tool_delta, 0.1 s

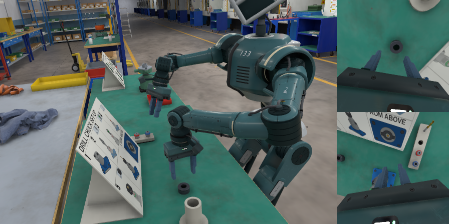R -92 434 1028, -28 94 -21, -61 0 79, 28. L 13 541 745, 1 100 0, -94 1 -35, 63. Base. Camera 1406, -3 39 92, 100 7 0

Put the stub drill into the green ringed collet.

R525545524500501499500 L500499500 B500500500
